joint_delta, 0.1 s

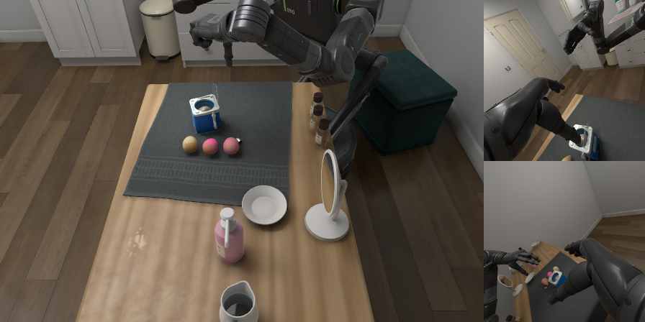R joints 69 47 -8 134 -112 81 -78, 481 -149 319, 27 89 -36, 96 -29 0, 96, tips 15 -12 123, 21 106 124, 4 106 125, -13 107 122, -28 104 102. L joints 96 19 -30 62 101 -99 -38, 598 85 252, -12 -36 -93, -7 93 -35, 96, tips 15 12 123, 24 -105 124, 6 -106 125, -10 -40 67, -22 -39 60. Torso joints 124. Camera 1149 762 751, -47 -50 -73, -71 70 -2

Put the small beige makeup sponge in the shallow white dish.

R500500500500501500500500 L538437454386476473379500t500500500i500500500m500500500r500501500l501500500
